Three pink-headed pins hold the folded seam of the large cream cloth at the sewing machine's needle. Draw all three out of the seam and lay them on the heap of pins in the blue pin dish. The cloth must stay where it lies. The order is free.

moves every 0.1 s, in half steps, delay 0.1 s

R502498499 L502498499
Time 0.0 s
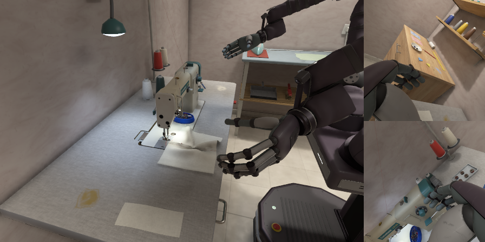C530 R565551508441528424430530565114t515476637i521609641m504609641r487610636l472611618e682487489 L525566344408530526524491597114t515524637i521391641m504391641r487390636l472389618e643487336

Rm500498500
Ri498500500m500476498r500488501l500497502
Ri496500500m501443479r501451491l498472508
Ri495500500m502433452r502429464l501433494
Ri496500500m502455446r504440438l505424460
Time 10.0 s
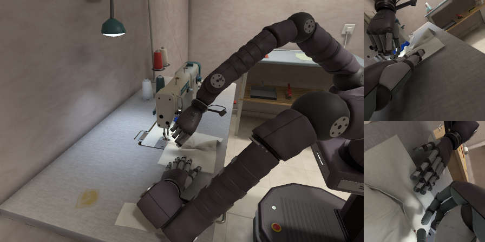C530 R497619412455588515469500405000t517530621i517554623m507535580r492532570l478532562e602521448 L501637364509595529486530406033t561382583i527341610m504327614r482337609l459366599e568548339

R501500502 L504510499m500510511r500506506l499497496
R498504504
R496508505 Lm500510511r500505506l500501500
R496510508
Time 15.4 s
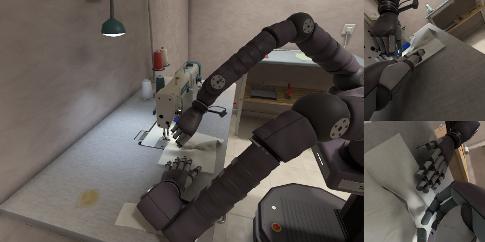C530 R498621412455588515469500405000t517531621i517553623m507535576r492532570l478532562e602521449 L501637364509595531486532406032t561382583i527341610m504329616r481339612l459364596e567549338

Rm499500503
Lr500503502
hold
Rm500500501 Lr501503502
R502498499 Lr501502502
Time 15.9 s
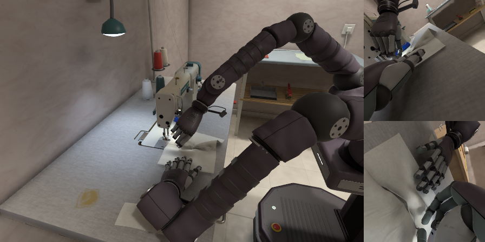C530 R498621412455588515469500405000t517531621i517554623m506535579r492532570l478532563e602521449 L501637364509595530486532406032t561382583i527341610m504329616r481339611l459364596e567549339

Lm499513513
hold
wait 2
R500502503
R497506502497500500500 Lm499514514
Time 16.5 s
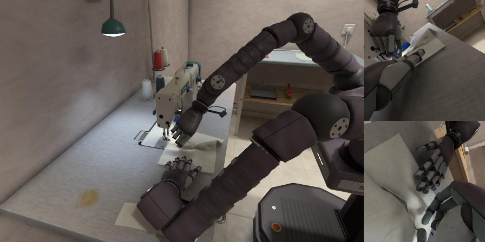C530 R498621412455588515469500405000t517531621i517554623m507535580r492532570l478532563e602521448 L501637364509595530486531406032t561382583i527341610m504329616r482339611l459364596e567549339

R497508502
R498508501
R501506502500500500500
R501506502 Lr500501503
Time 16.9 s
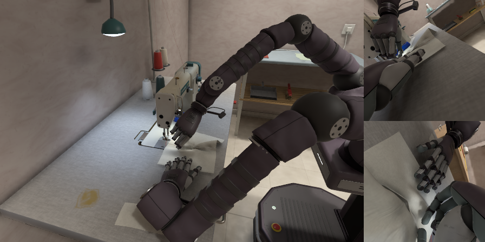C530 R497622412456589514469499405000t517531621i517554623m507535580r492532570l478532563e601522449 L501637364509595530486531406032t561382583i527341610m504329616r482339611l459364596e567549339

R501506502
hold
R501504502 Lr501500500
R503504500 Lm499515515
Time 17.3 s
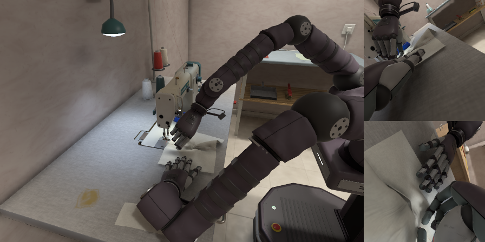C530 R497623412456588514469500405000t517531621i517554623m507535580r492532570l478532563e601523449 L501637364509595530486532406032t561382583i527341610m504329616r482338611l459364596e567549339

R503506500 Lr500500499
R503504500
R501504502 Lr499499498
R503506500 Lr500500499
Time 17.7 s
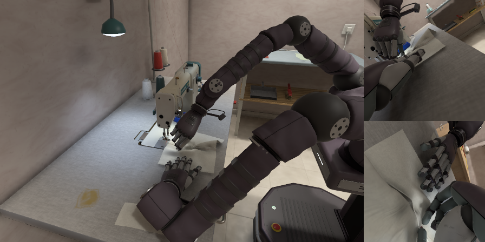C530 R497624412455588514468499405000t516531621i517554622m507535580r492532570l478532563e600523449 L501637364509595531486532406031t561382583i527341610m504329616r482339612l459364596e567549339

R501498502
Lm500514514r500500498
Lr500500498
Rt501499501 Lr499499497
Ri500499501 Lr499498495
Lm499514513r499497494
Lr499495492
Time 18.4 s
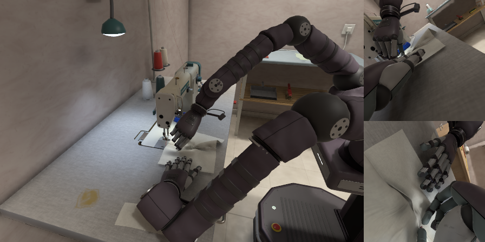C530 R497624412456588514469500405000t517531622i517554623m507535580r492532570l478532563e600523449 L501637364509595531486532406032t561382583i527341610m504329616r482338610l459364596e567549339

Lr500500501
R503498500 Lr500503504
Lr501504506
Ri500500499 L504512499
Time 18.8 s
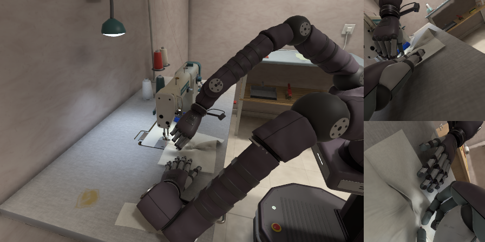C530 R497624412456588514469500405000t517530622i517554623m507535580r492532570l478532563e600523449 L501637364510595530486531406032t561382583i527341610m504329615r481338610l459364596e567549339

hold
Lm500515515
hold
Rt499500500 Lm500516515r500501501
Rt500505499i500495500
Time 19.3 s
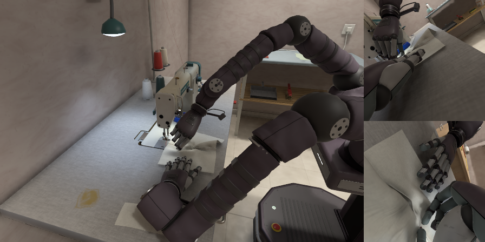C530 R497624412456588514469500405000t517530622i517554623m507535580r492532570l478532563e600523449 L501637364509595531486532406032t561382583i527341610m504329615r482338610l459364596e567549339

hold
Rt501504500 Lr500501501
Ri501495500 Lm500516516
Rt500497500i500499499 Lr500501501
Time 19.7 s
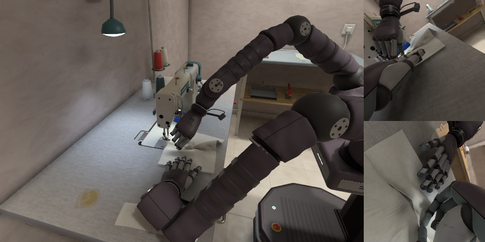C530 R497624412456588514469500405000t517534622i517550623m507535580r492532570l478532563e600523449 L501637364509595531486532406032t561382583i527341610m504329616r482338611l459364596e567549339

Rt500500499i501496498m500500498r500500498l500500499
Rt500502499m500500496r500500496l500500497
hold
Ri500498500m500500496r500500496l500501497
